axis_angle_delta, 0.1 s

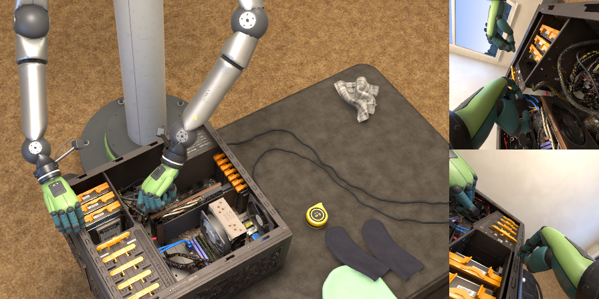R 704 -129 678, 37 24 -90, 78 44 44, 0, tips 11 46 120, 22 48 125, 3 54 126, -13 51 122, -27 53 110. L 642 75 651, 40 17 -90, -53 85 -7, 17, tips 17 -25 107, 17 -70 108, 7 -44 74, -10 -40 66, -21 -39 59. Camera 1533 134 2211, -57 6 -82, 3 100 5

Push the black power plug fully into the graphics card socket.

right position: 0.0 0.0 0.0; thumb: 0.0 0.0 0.1; index: 0.1 -0.1 0.0; middle: 0.0 -0.2 -0.1; ring: 0.0 0.0 0.0; little: 0.0 0.0 0.0
left position: -1.3 -0.6 0.8; rotation: -0.63 -0.40 -0.67 9.3; gripper: 1.7; thumb: 0.0 0.0 -0.1; index: 0.0 0.1 -0.1; middle: 0.0 0.0 0.0; ring: 0.0 0.0 0.0; little: 0.0 0.0 0.0
